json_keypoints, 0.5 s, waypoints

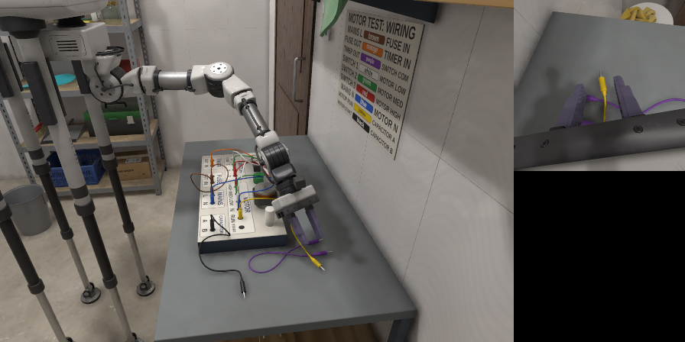R 799 -498 75, 32 -63 -71, -89 -45 0, 40. Base. Camera 595 -1120 636, 9 86 -50, 99 -11 -1
{"arm": {"points": [760.9, -422.4, 159.8, 825.5, -484.4, 74.5, 772.3, -511.2, 74.6]}, "base": [0.0, 0.0, 0.000]}

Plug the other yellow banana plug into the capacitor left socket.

{"arm": {"points": [773.8, -445.2, 105.8, 829.2, -507.6, 16.8, 790.3, -527.2, 17.1]}, "base": [-0.1, -0.2, 0.000]}
